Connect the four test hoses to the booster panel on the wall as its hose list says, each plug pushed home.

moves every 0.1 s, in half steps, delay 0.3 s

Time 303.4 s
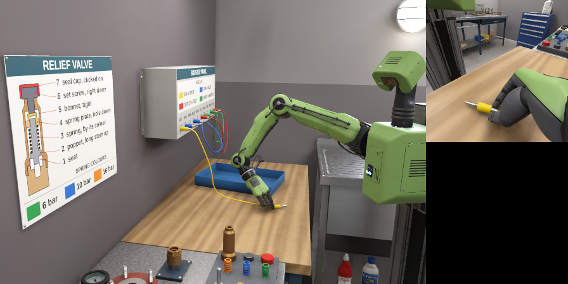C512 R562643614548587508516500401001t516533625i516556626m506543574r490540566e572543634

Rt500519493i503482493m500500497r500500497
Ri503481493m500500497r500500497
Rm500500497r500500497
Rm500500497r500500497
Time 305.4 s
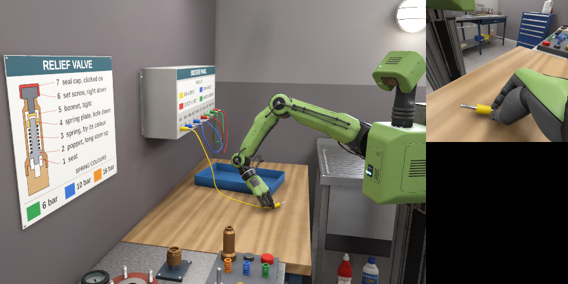C512 R562642614548587508516500401000t514536625i518553626m506544567r490541560e572543634

R486424509475494507500
R472422513474490517500t501508497i500492497
R463430515477486525500t502509497i501491496m500500499
R457440518482484529500t502510497i501489496r500501499
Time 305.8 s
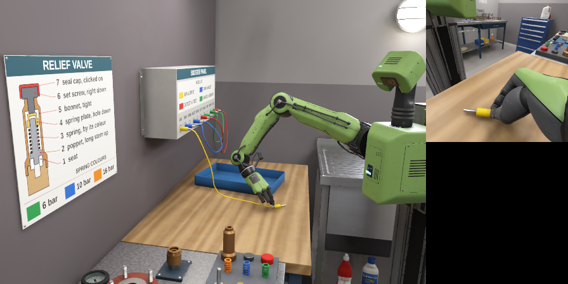C512 R562637614549587503516494401000t514540624i518549625m506544567r490541560e574541636

R456446520485482532500t503512496i502488495m500500498r500501498
R456450520488482532500t503513496m500500498
R456452520489484533500t503510497i502490496m500500497r500501497
R457452521491484535500t502503499i501498499r500501498
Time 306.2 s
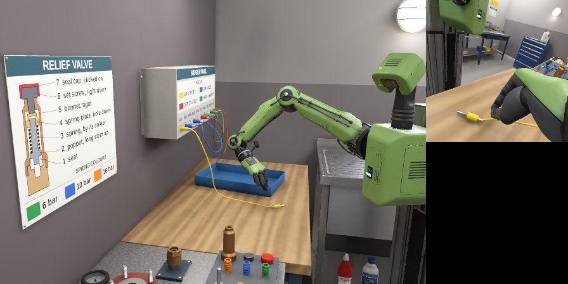C512 R554623617534594492527482405000t514540624i517550625m506544567r490541559e580536640

R459454522491484535500m500500501r500500501e514480505
R459456522491484535500m500500503r500499503
R460458524491486535500t501503499
R460454524492486536500m500500502r500499502
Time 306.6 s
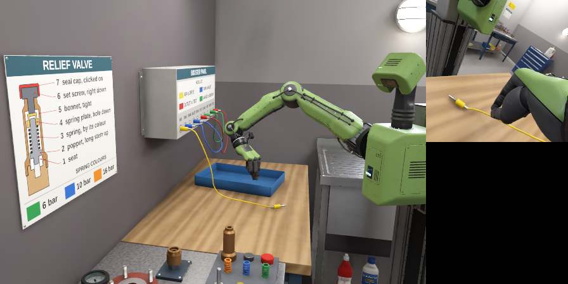C512 R544613621512598487542483411000t514540624i517550625m506544564r490543556e583531641

R463456524492484536500
R466456523495484536500i500497499m500500501
R468456525495486536500
R469456526495486536500
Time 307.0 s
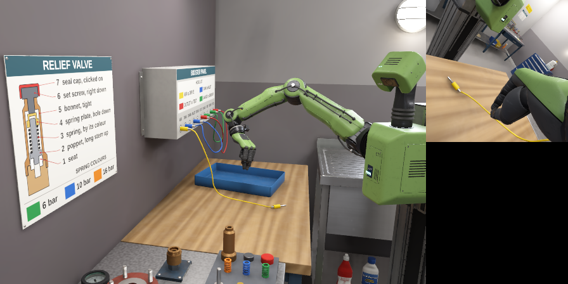C512 R535604626489597481555490417000t514540624i518551625m506544567r490542559e587529643

R471458527497486537500t501502499
R472458526497486537500
R475458526497486537500
R476458527497486537500
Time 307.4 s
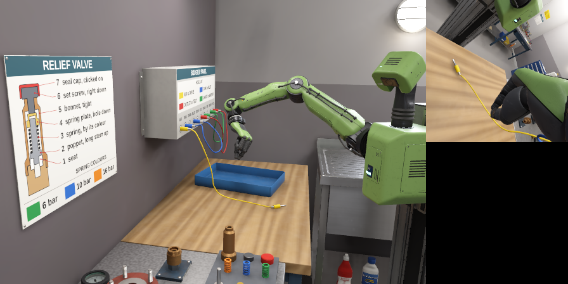C512 R527594631467591474565502424000t514540624i517551625m506544567r490541560e590527644

R477460525499486537500
R479460524499488537500
R480462525499488537500
R484466524499488534500
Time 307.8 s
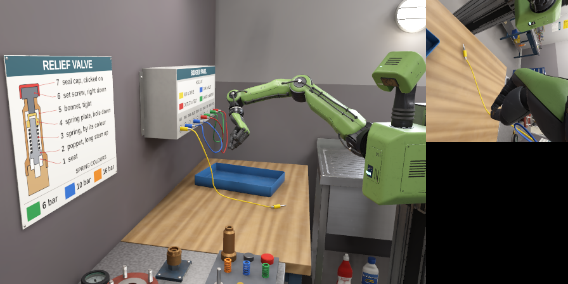C512 R521585636447579468570518431000t514539624i517550625m506544567r490541560e594526647

R490478515501492523500
hold
hold
Rt501503499
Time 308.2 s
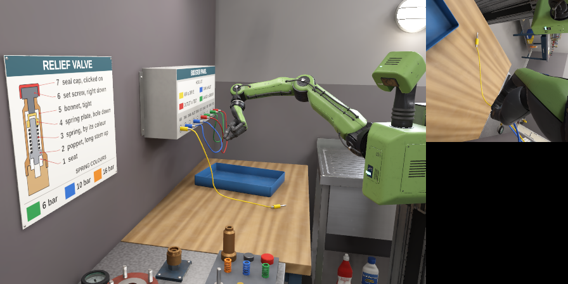C512 R517577641432563462569536437000t514539624i517550625m506544567r490541560e597526650

R500498500500500503500
R496486507500496516500
R491474516499492528500
R490470520499488537500
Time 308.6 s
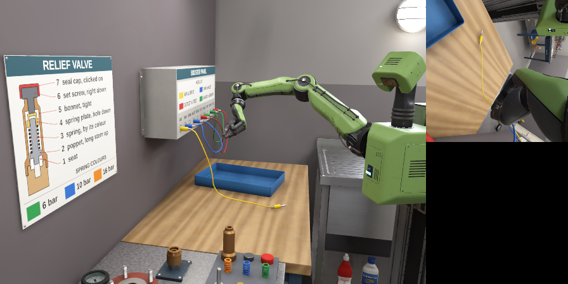C512 R516575642430560462568539438000t514539624i517550625m506544567r490541560e598526650

R490472520501488538500
R490474518501488538500
R491478516502488537500
R492482515502490537500
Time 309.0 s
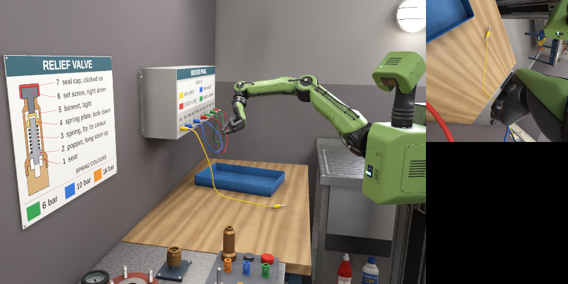C512 R514571645423548457563550441000t514539624i517550625m506544567r490541560e601527652

R494484513501490538500
R494486510502490540500
R495488509502490540500
R496492507504490538500
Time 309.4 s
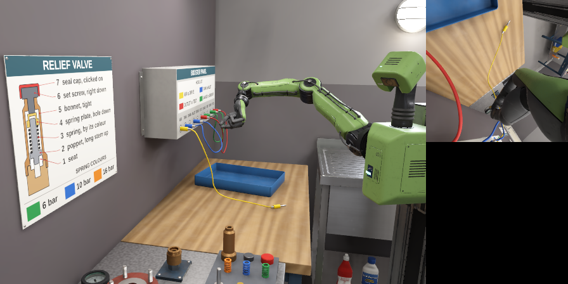C512 R512565648417527451552567447000t514539624i517550625m506544567r490541560e606530656

R498494506502492537500
R498498506504492538500
R499500504504492538500
R500502503504492538500
